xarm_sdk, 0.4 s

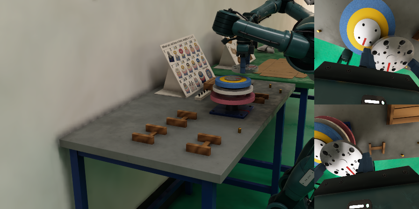R 376 -117 195, 0 -1 -100, 14 -99 1, 0. L 355 19 194, 0 1 -100, 16 -99 -1, 0. Base. Camera -165 1730 620, 47 -83 -31, -88 -48 -3
right.set_servo_cartesian([375.9, -116.9, 195.0, 179.3, 0.1, 7.8])
right.set_gripper_position(0)
left.set_servo_cartesian([354.7, 19.3, 193.8, -179.3, 0.0, 9.3])
left.set_gripper_position(0)
base.move(0.0, 0.0, 0.0)

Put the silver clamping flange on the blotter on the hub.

right.set_servo_cartesian([377.1, -43.7, 197.2, 182.3, -0.7, -8.8])
left.set_servo_cartesian([393.7, 67.7, 196.4, -181.6, 0.2, -8.1])
left.set_gripper_position(9)
base.move(0.0, 0.2, 0.0)
